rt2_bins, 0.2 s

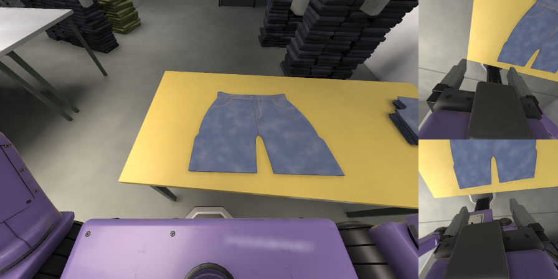R 385 -180 1280, 0 0 -100, 0 -100 0, 94. L 517 201 1255, 0 0 -100, 0 -100 0, 94. Base. Head 0 58. Camera 120 0 1343, 53 0 -85, 0 -100 0

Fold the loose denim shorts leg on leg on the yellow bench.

0 128 128 128 128 128 128 0 128 128 128 128 128 128 0 150 127 112 128 128
